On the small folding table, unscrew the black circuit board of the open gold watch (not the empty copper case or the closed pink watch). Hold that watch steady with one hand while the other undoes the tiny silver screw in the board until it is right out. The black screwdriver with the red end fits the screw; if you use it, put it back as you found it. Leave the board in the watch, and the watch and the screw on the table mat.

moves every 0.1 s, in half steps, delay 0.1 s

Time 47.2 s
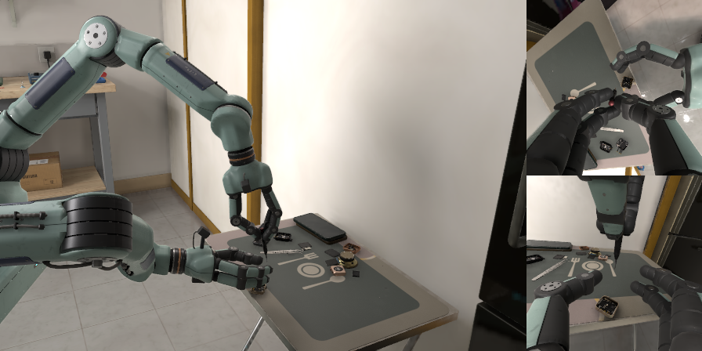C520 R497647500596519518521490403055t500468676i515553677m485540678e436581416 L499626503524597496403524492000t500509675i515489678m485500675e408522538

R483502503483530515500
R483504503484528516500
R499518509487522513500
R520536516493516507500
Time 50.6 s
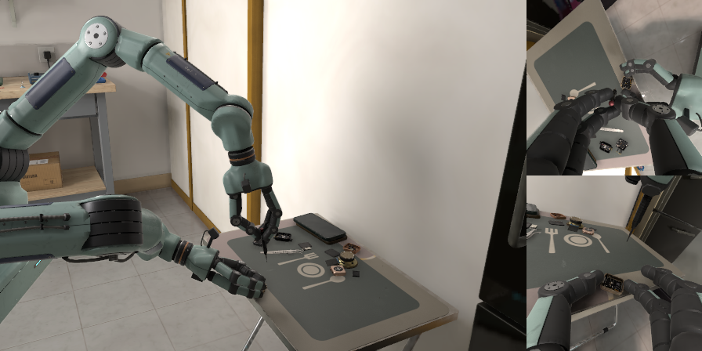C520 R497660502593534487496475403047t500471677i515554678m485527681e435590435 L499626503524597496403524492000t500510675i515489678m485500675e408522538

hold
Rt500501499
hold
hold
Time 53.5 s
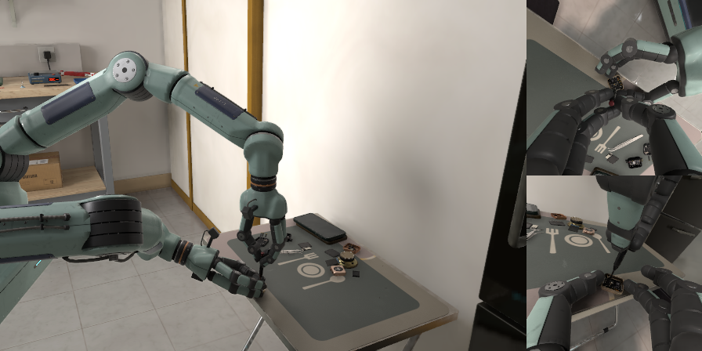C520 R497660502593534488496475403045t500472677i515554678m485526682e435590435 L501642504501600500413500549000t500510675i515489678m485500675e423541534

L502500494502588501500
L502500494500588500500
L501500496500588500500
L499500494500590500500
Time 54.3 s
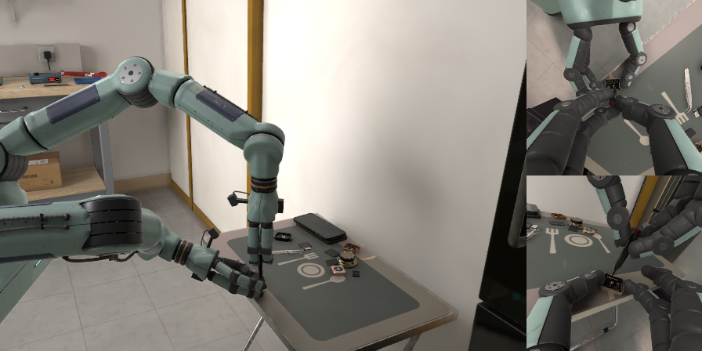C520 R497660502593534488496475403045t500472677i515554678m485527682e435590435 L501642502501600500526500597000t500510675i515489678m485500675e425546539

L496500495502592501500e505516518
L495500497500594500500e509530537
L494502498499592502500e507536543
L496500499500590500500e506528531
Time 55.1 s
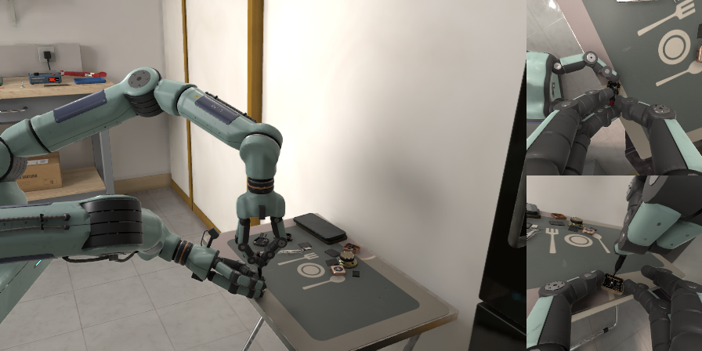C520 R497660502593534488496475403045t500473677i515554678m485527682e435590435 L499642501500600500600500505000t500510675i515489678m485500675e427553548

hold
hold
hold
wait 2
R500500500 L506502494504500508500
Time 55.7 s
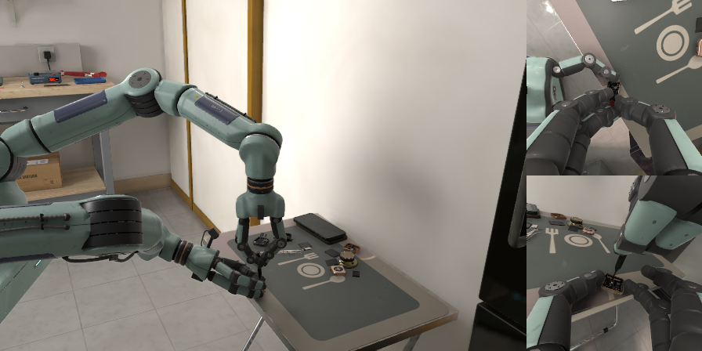C520 R497660502593534487496475403045t500473677i515554678m485527682e435590435 L499642501500600500600500502000t500510675i515489678m485500675e427553549

L509504489510500514500
L505506489509500511500
L501504496
hold
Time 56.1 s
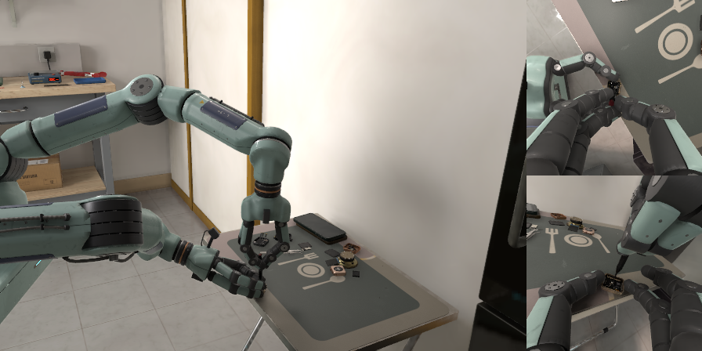C520 R497660502593534487496475403045t500473677i515554678m485527682e435590435 L500643499494600505600506502000t500510675i515489678m485500675e430556541

hold
hold
hold
L500502500
L500504500
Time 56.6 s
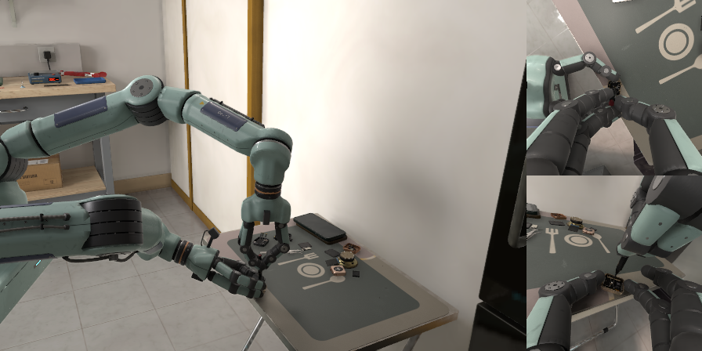C520 R497660502593534487496475403045t500473677i515554678m485527682e435590435 L500643499494600505600506502000t500510675i515489678m485500675e430556540

L500506500
L500506500
hold
L499506502
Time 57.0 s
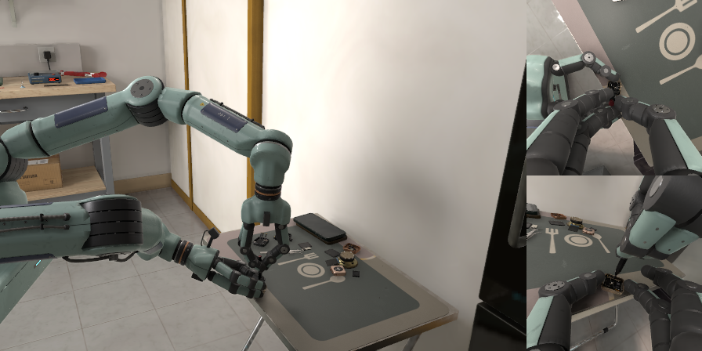C520 R497660502593534487496475403045t500473677i515554678m485527682e435590435 L500644499494600505600506502000t500510675i515490678m485500675e430557540

Lt500481491i500527486
hold
hold
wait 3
L502506501499462502500
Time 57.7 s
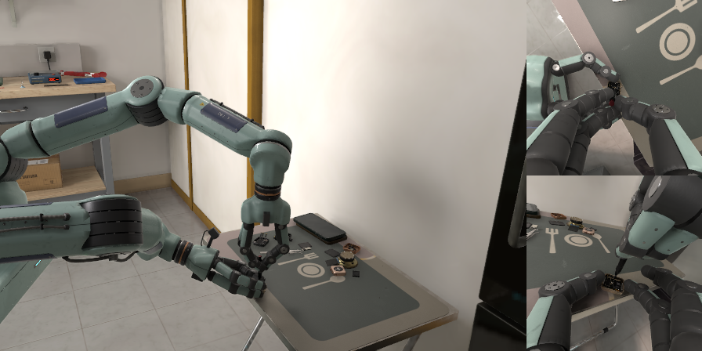C520 R497660502593534487496475403045t500473677i515554678m485527682e435590435 L500644500494600505600506502000t500510675i515490678m485500675e430557541

L505506503499424502500e496486481
L507506504500408500500e493470467
Re501506496 L507506504501408498500e491470470
L506506506500408500500e492478480
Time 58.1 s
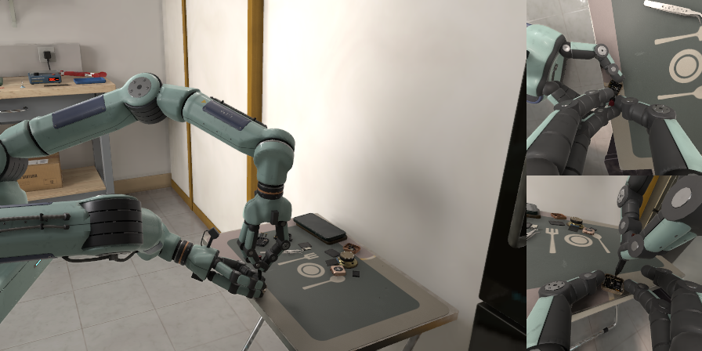C520 R497660502593534487496475403045t500473677i515554678m485527682e435590435 L500644500492600503593507536000t500510675i515490678m485500675e429554537

L503506507500410500500e491478484
L502506508500410500500e490476486
L500504507500412500500
L500504507500412500500
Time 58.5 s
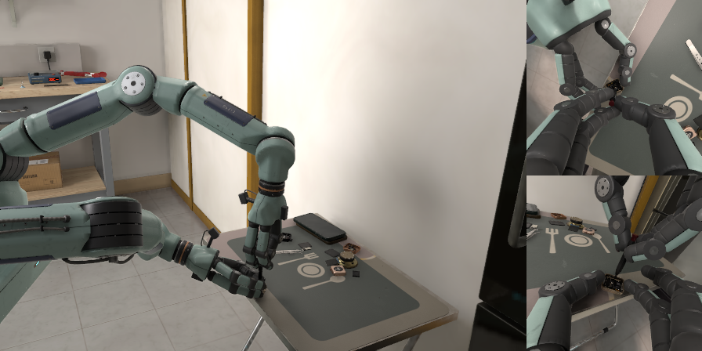C520 R497660502593534487496475403045t500473677i515554678m485527682e435591435 L501644501493600497544506589000t500510675i515490678m485500675e427549533

L500506507500414500500
L497506508500414500500
L496504507500414500500
L496504507500414500500
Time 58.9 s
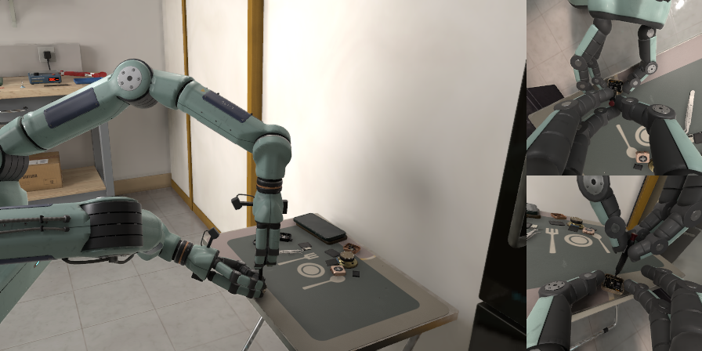C520 R497660502593534487496475403045t500473677i515554678m485527682e435591435 L502644502496600493483506598000t500510675i515490678m485500675e425545533

L494506506500414500500
L494506506500414500500
L493504503500414500500
L493504503500414500500
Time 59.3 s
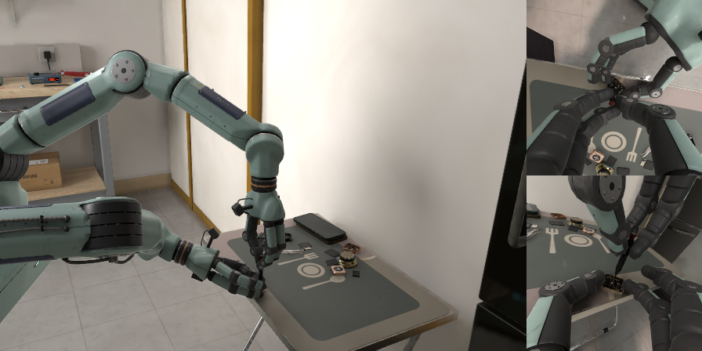C520 R497660502593534487496475403045t500473677i515554678m485527682e435591435 L501644503501600492429506570000t500510675i515490678m485500675e422539532

L492506502501414498500
L493506500500414500500
L494504498502414501500
L494504498502414501500
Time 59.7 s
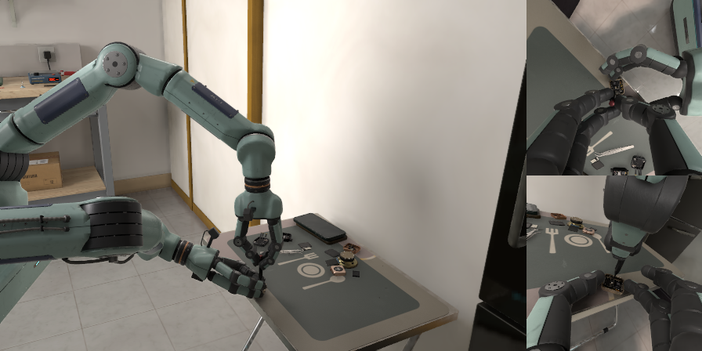C520 R497660502593534487496475403045t500473677i515554678m485527682e435591435 L499644504506600494401507516000t500510675i515490678m485500675e419534528

L492506497500414500500
L494506498500412500500
L493504496502410501500
L496504492502406501500
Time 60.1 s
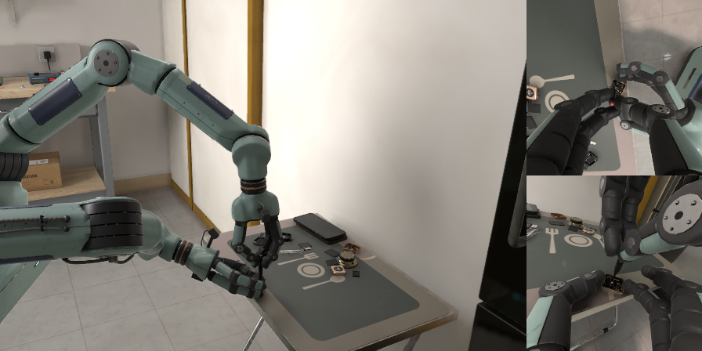C520 R497660502593534487496475403045t500473677i515554678m485527682e435591435 L498644503508600498411506455000t500510675i515490678m485501675e417531520

L496506492500404500500
L497506493500402500500
L497504493502400501500
L500506493502398501500
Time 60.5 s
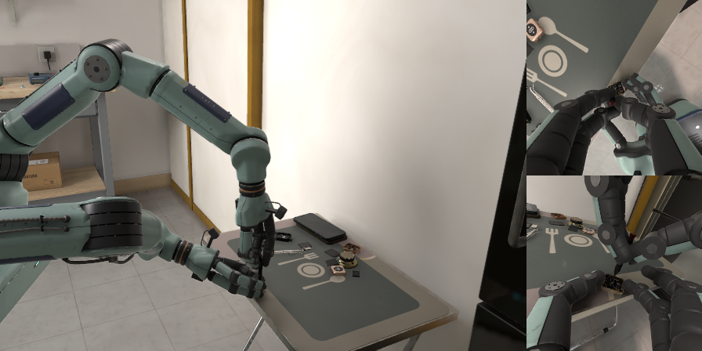C520 R497660502593534487496475403045t500473677i515554678m485527682e435591435 L497644502507600503460506408000t500510675i515490678m485501675e415532509

L501506491502396501500
L503504492502394501500
L504504493502392501500
L506506494500390500500
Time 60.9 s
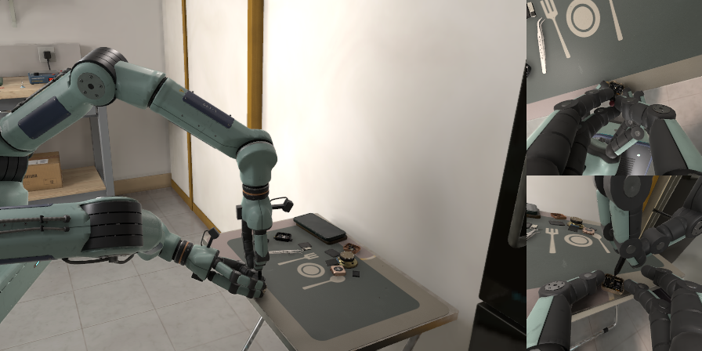C520 R497660502593534487496475403045t500473677i515554678m485527682e435591435 L498644501502600508533506406000t500510675i515490678m485501675e416537498

L508506496500390500500
L508504496500390500500
L507504497502390501500
L507506500502400501500
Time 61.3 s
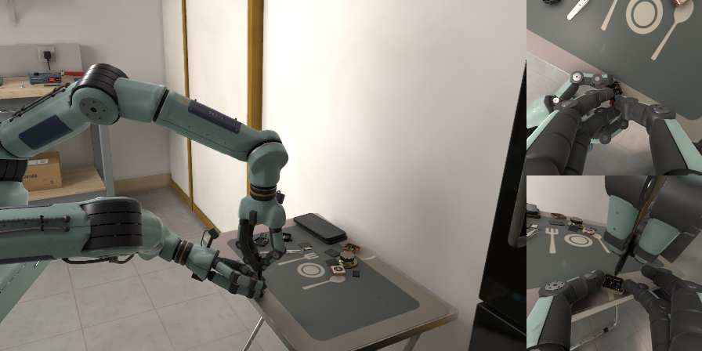C520 R497660502593534487496475403045t500473677i515554678m485527682e435591435 L499644500496600507591506458000t500510675i515490678m485501675e418545491

L504506501500438500500
L503504499
L498500499
L500496500
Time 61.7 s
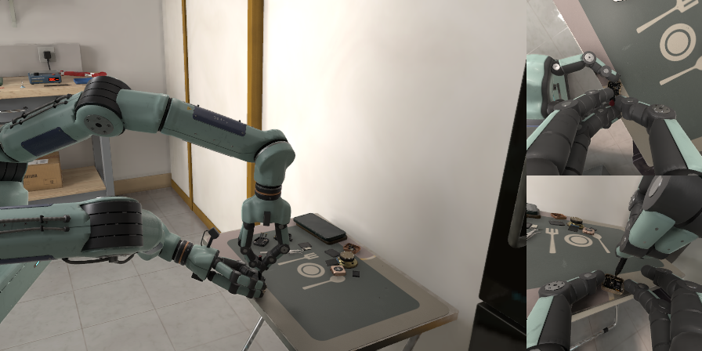C520 R497660502593534487496475403045t500473677i515554678m485527682e435591435 L500644500493600505600506504000t500510676i515490678m485501675e420550489

L500490500
L500486500
hold
hold
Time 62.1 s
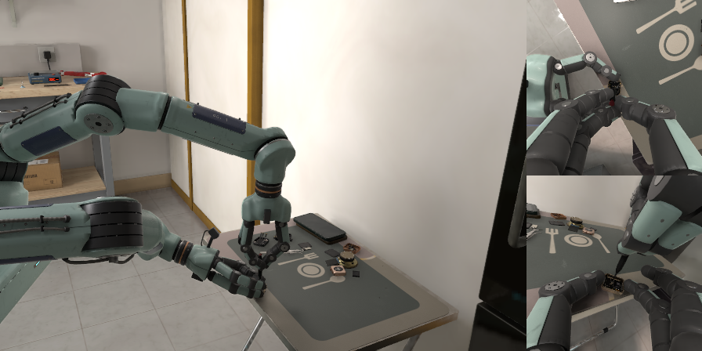C520 R497660502593534487496475403045t500473677i515554678m485527682e435591435 L500642499493600505600506504000t500510676i515490678m485501675e419549489

hold
L497500501500544500500
L493500500500588500500
L492498502500608500500
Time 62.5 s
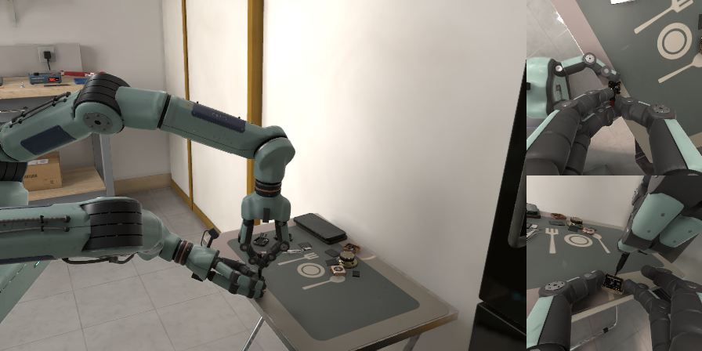C520 R497660502593534487496475403045t500473677i515554678m485527682e435591435 L500642500494600506599507492000t500510676i515490678m485501675e419548489

L492500502500608500500
L492500504500608500500
L494500506500608500500
L494500506500608500500
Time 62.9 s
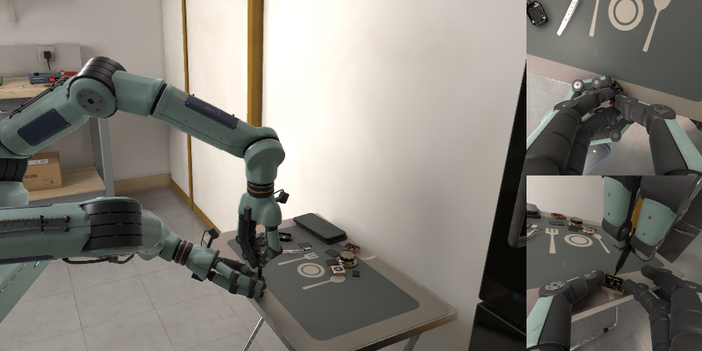C520 R497660502593534488496475403045t500473677i515554678m485527682e435591435 L498642500499600508572507431000t500510676i515490678m485501675e416540494

L496500507500606500500
L497500508500604500500
L500500507500600500500
L502500508499598502500
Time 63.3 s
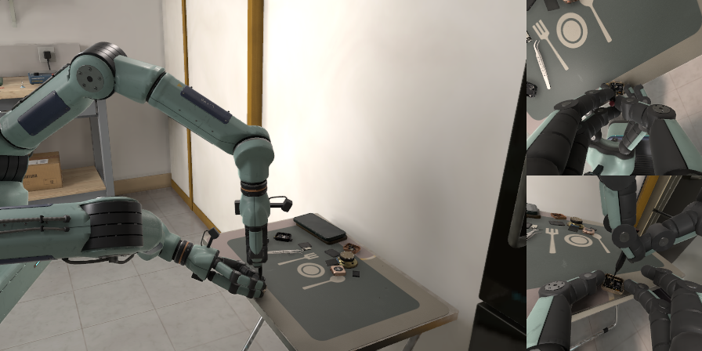C520 R497660502593534488496475403045t500473677i515554678m485527682e435591435 L497642501505600506492507401000t500510676i515490678m485501675e415533503

L502500508499596502500
L503498507500596500500
L504500505498592499500
L504500505497590501500
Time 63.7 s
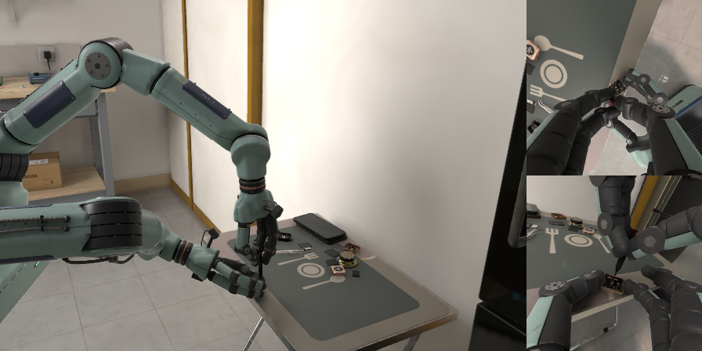C520 R497660502593534488496475403045t500473677i515554678m485527682e435591434 L498642503508600502429507430000t500510676i515490678m485501675e415530514

L506500506499588502500
L507500504500586500500
L506502502500584500500
L506500502500584500500
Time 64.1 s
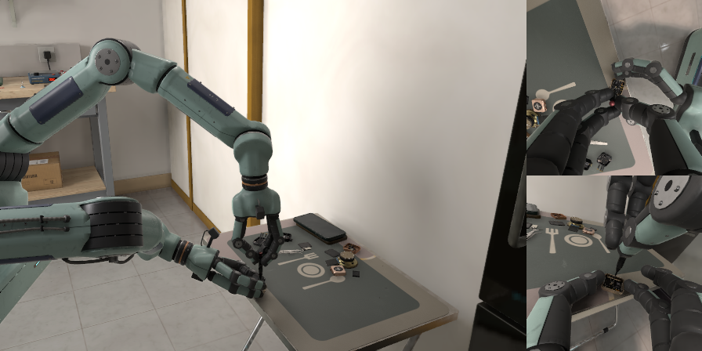C520 R497660502593534488496475403045t500473677i515554678m485527682e435591434 L499642504507600496401506488000t500510676i515490678m485501675e418532524

L506500499500584500500
L508500498499584502500
L507502497499584502500
L507500497498584499500
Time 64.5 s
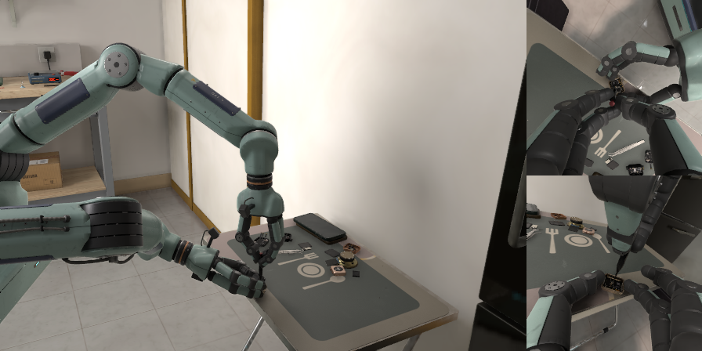C520 R497660502593534488496475403045t500473677i515554678m485527682e435591434 L500643503503600493412506548000t500510676i515490678m485501675e420536530

L505500496498586499500
L505500496500586500500
L503502495500584500500
L502502494500584500500
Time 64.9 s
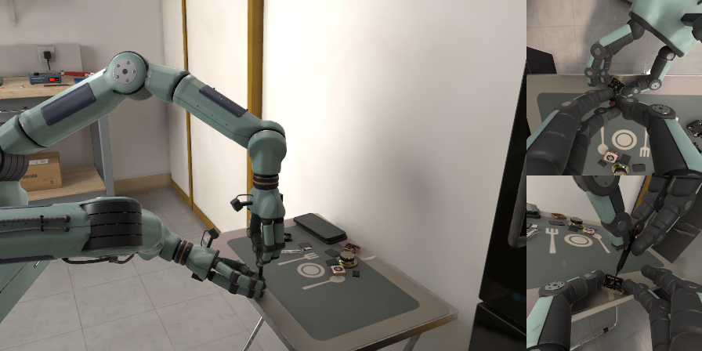C520 R497660502593534488496475403045t500473677i515554678m485527682e435591434 L501643503498600492457506590000t500510676i515490678m485501675e423541533

L502500494500584500500
L503500492500584500500
L500500493500586500500
L498500492500588500500
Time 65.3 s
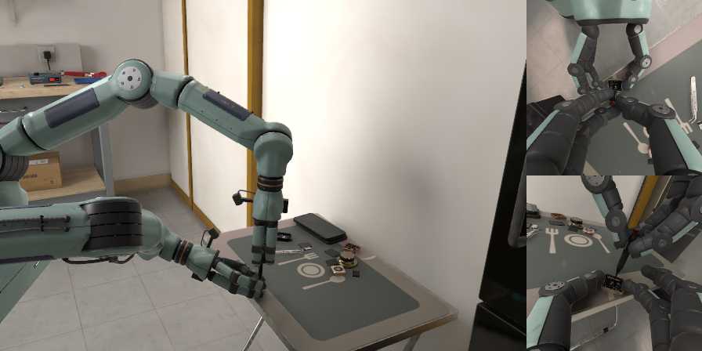C520 R497660502593534488496475403045t500473677i515554678m485527682e435591435 L502643502494600494517506598000t500510676i515490678m485501675e426546533

L498500492500588500500
L497502493500590500500
L496500495500590500500
L496500495500572500500
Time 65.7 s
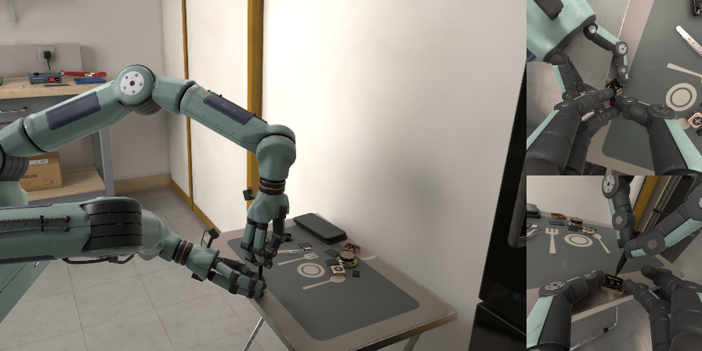C520 R497660502593534487496475403045t500473677i515554678m485527682e435591435 L501643500492600499573507568000t500510676i515490678m485501675e427549531

L498500496500542500500
L498500499500520500500
L498500499500514500500
L498500499500514500500
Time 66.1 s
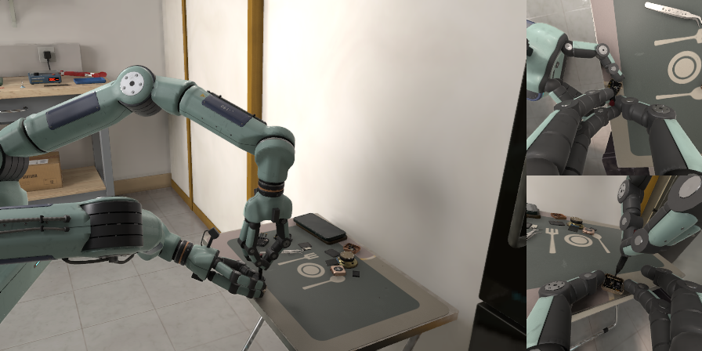C520 R497660502593534487496475403045t500473677i515554678m485527682e435591435 L501643500492600502592507537000t500510676i515490678m485501675e428549531

L498500499500514500500
L500500500500512500500
L500500500500512500500
L500500500500514500500
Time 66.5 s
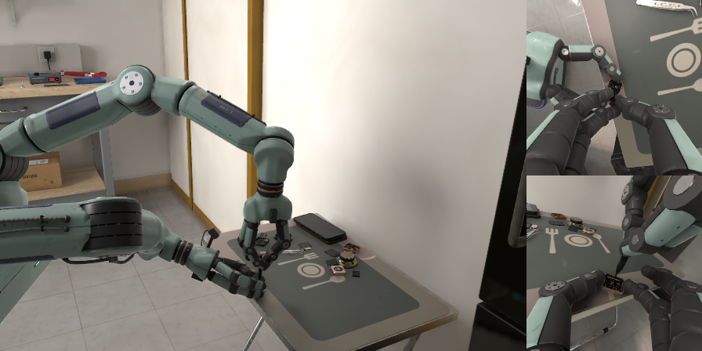C520 R497660502593534487496475403045t500473677i515554678m485527682e435591435 L501643500492600503596507528000t500510676i515490678m485501675e427549531

L498500499500514500500
L498500499500514500500
L498500499500514500500
L500498500500514500500
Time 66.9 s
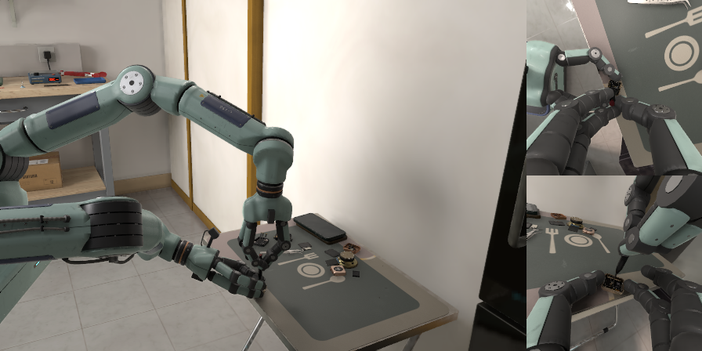C520 R497660502593534487496475403045t500473677i515554678m485527682e435591435 L500643499493600504598507518000t500510676i515490678m485501675e427549531

L500498500500514500500
L497502498500514500500e505512518
L497504498500514500500e509528537
L499502502500512500500e512536544
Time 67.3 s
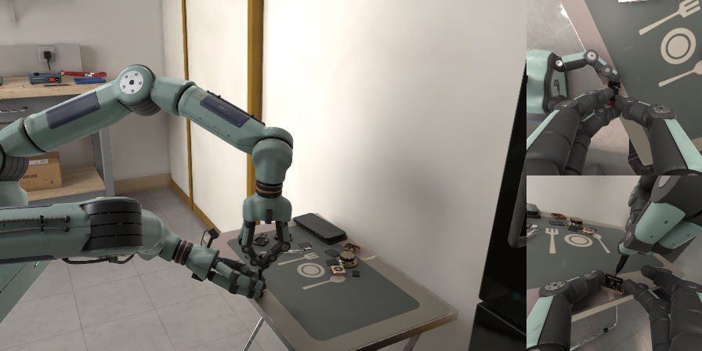C520 R497660502593534488496475403045t500473677i515554678m485527682e435591435 L500643499493600505599507508000t500510676i515490678m485501675e428549532

Le508526532
L502500501
hold
hold
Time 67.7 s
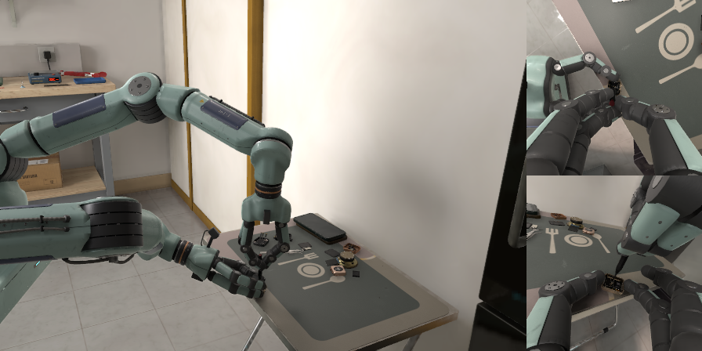C520 R497660502593534488496475403045t500473677i515554678m485527682e435591434 L500643499493600505600507502000t500510676i515490678m485501675e429555539

hold
L500500500
L499502502
L499504502
L500504500
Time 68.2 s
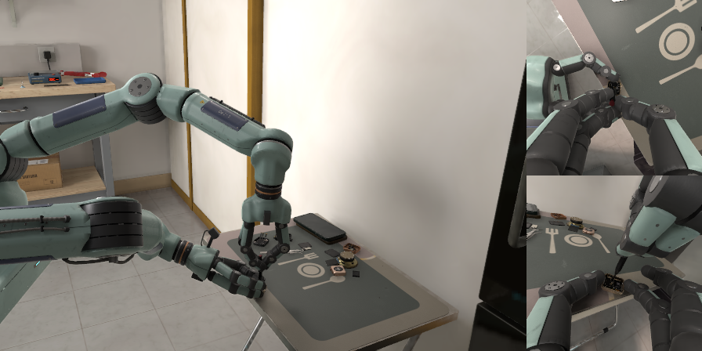C520 R497660502593534487496475403045t500473677i515554678m485527682e435591435 L500644500493600505600507502000t500510676i515490678m485501675e429555539

L500504500
L500504500
hold
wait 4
L500498500
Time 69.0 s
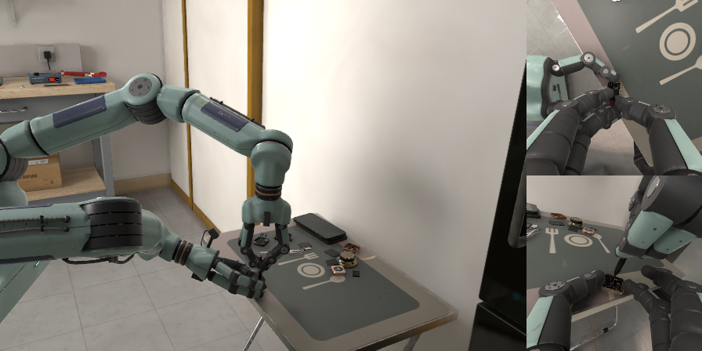C520 R497660502593534487496475403045t500473677i515554678m485527682e435591435 L500644500493600505600507502000t500510676i515490678m485501675e429555539

L500494500500496500500
L503494499500472500500
L504494498500452500500
L503498499500462500500
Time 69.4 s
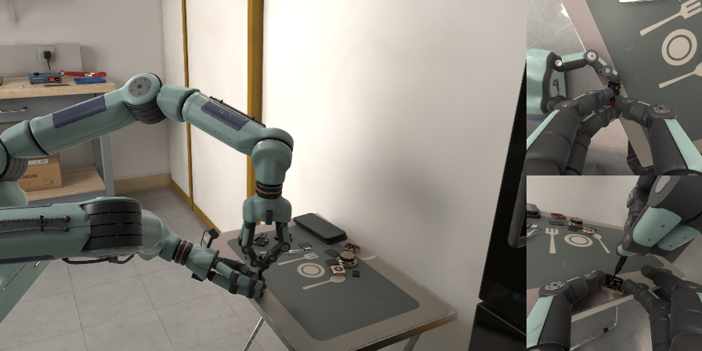C520 R497660502593534487496475403045t500473677i515554678m485527682e435591435 L500643500493600504599507515000t500510676i515490678m485501675e429555539

L502500501
hold
L500502500
hold
hold
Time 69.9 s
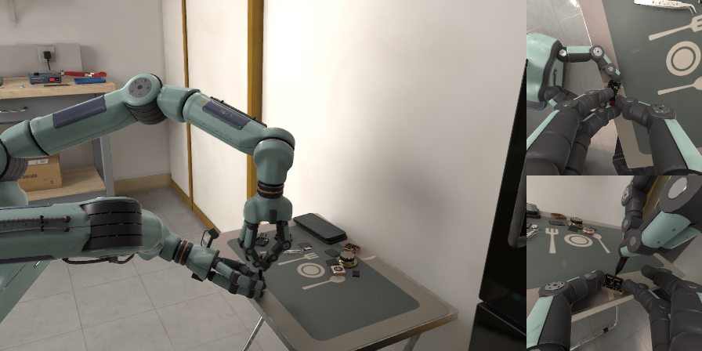C520 R497660502593534487496475403045t500473677i515554678m485527682e435591434 L501644500492600503596507527000t500510676i515490678m485501675e429555538

hold
L500500500
L500502500
L498504499
L498506499
L500504500
hold
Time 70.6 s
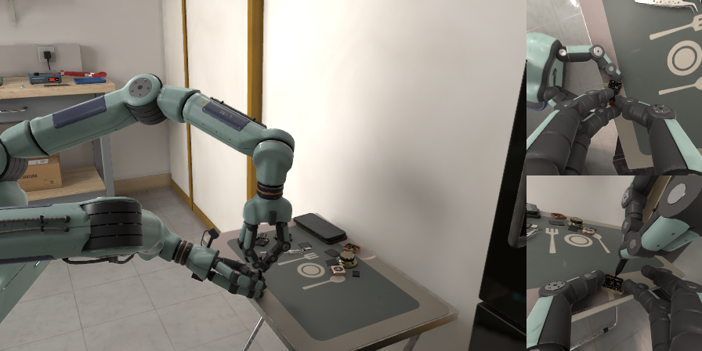C520 R497660502593534487496475403045t500473677i515554678m485527682e435591435 L500644499492600503596506527000t500510676i515490678m485501675e430555538

hold
L500504500
hold
hold
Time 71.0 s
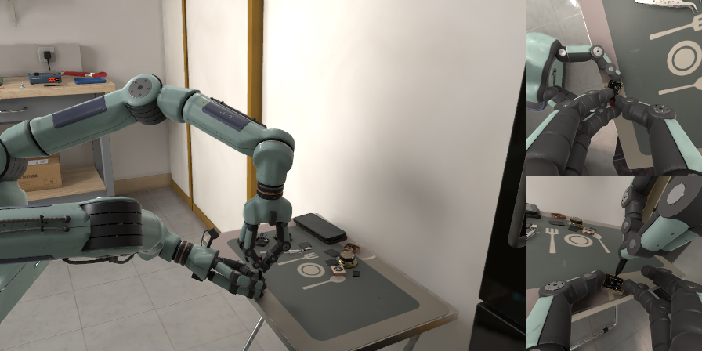C520 R497660502593534487496475403045t500473677i515554678m485527682e435591435 L501644499492600503596506527000t500510676i515490678m485501675e430555538

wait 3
L500500500
L502498501
L502498501
hold
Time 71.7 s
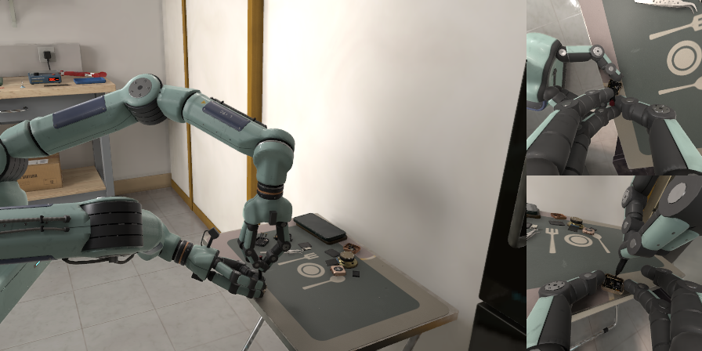C520 R497660502593534487496475403045t500473677i515554678m485527682e435591435 L501644499492600503596507527000t500510676i515490678m485501675e430555538

L500500500e501506506
L500502500
L500504500
L498504499
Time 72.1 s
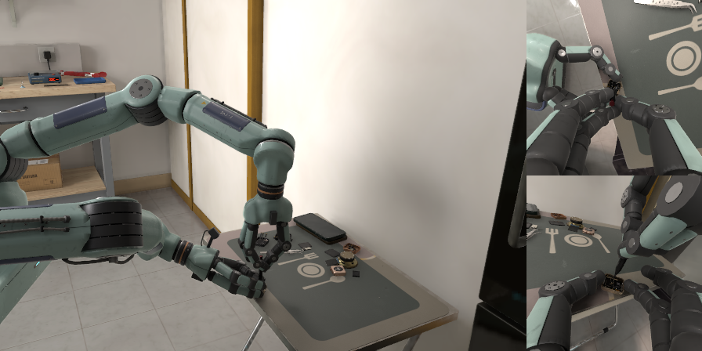C520 R497660502593534487496475403045t500473677i515554678m485527682e435591434 L501644500492600503596507527000t500510676i515490678m485501675e430556539

hold
hold
hold
L500504500
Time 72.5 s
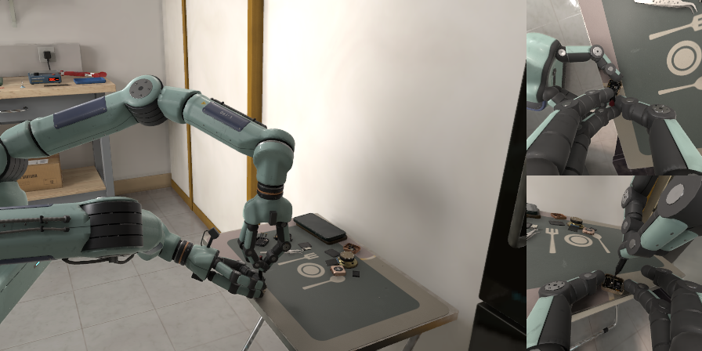C520 R497660502593534487496475403045t500473677i515554678m485527682e435591434 L501644499492600503596506527000t500510676i515490678m485501675e430556539

hold
hold
L500500500
L500498500
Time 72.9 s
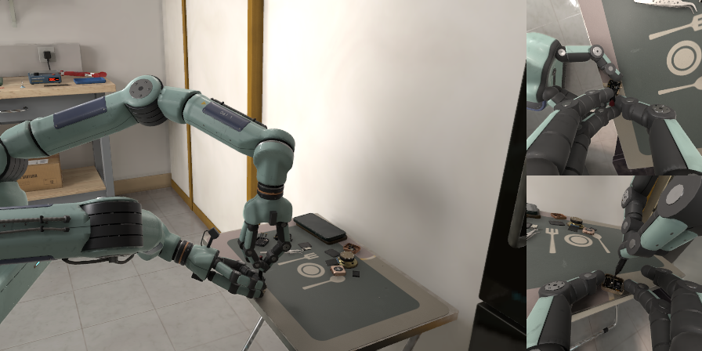C520 R497660502593534487496475403045t500473677i515554678m485527682e435591434 L501644499492600503596506527000t500510676i515490678m485501675e430556539

L498498499
hold
hold
L502500501
L502502501
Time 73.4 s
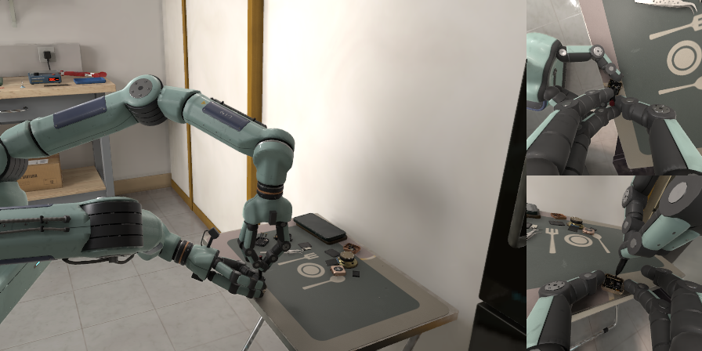C520 R497660502593534487496475403045t500473677i515554678m485527682e435591434 L501644499492600503596507527000t500510676i515490678m485501675e430556539

L500504500
hold
L498504499
hold
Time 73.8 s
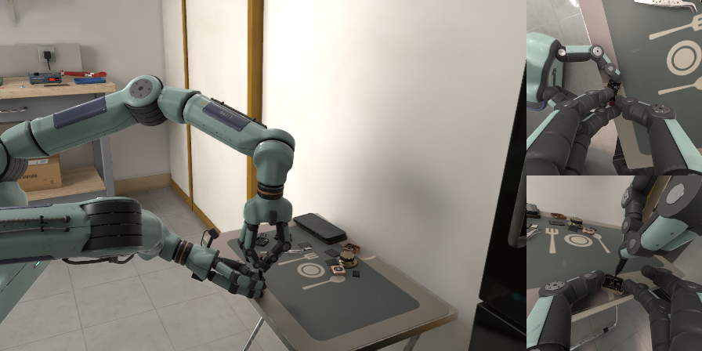C520 R497660502593534487496475403045t500473677i515554678m485527682e435591434 L501644499492600503596506527000t500510676i515490678m485501675e430556539

L500504500
hold
hold
hold
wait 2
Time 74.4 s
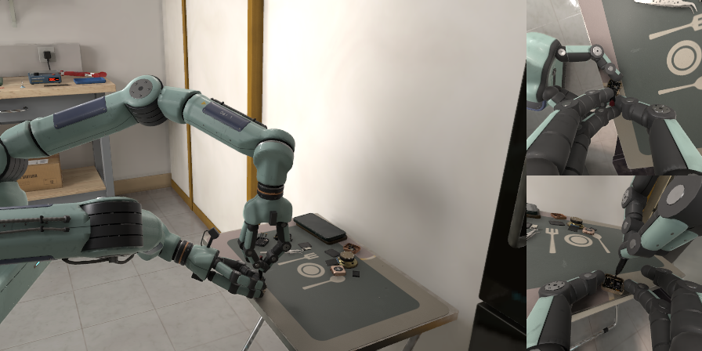C520 R497660502593534487496475403045t500473677i515554678m485527682e435591434 L501644499492600503596506527000t500510676i515490678m485501675e430556539

L501504503500462500500e497488491
L504504505500424500500e495478479
L506504506500410500500e492474476
L506504506500410500500e490476479
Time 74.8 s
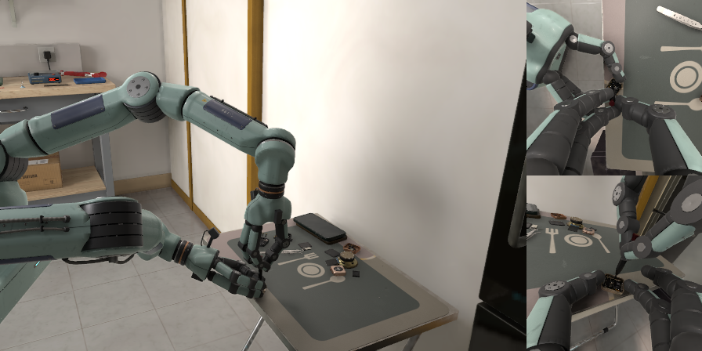C520 R497660502593534487496475403045t500473677i515554678m485527682e435591435 L501644500492600501582506557000t500510676i515490678m485501675e429554536

L504504508500410500500e491480489
L502504508500412500500e489478491
L500504507500414500500
L500504507500414500500
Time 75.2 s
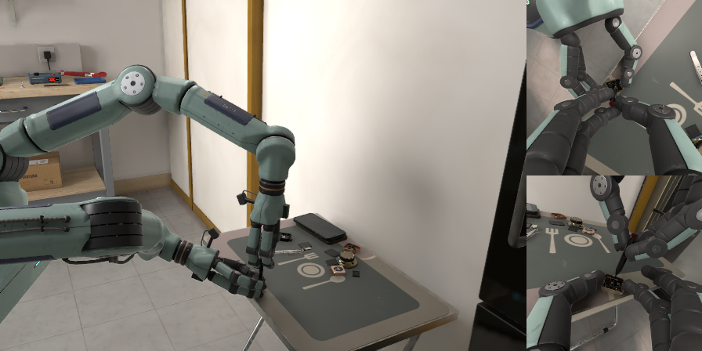C520 R497660502593534487496475403045t500473677i515554678m485527682e435591435 L502644501493600496531506595000t500510676i515490678m485501675e427549533

L499504509500414500500
L496504507500414500500
L496504507500414500500
L496504507500414500500
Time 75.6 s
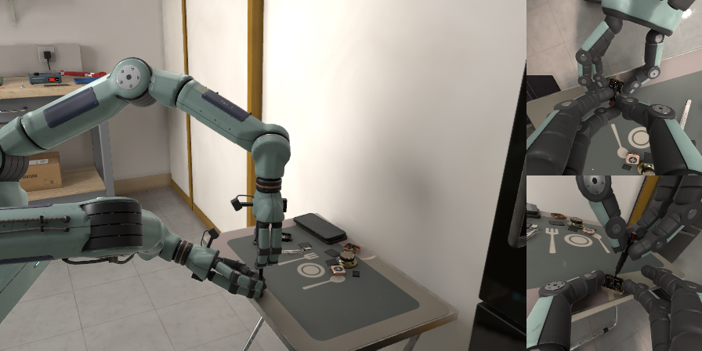C520 R497660502593534487496475403045t500473677i515554678m485527682e435591434 L502644502497600493470506595000t500510676i515490678m485501675e425545533

L494504506500414500500
L493504503500414500500
L493504503500412500500
L493504503500412500500
